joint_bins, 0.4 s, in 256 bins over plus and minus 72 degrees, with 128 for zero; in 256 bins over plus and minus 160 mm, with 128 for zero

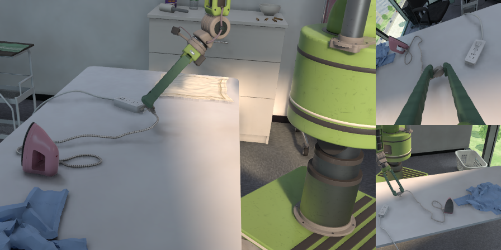R joints -18 61 119 127 43 25, 547 335 94, 23 65 -73, 76 -59 -29, 37. Torso joints 108. Camera -470 1128 587, 66 -63 -41, -67 -74 5

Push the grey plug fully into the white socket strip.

125 122 109 67 100 188 2 128
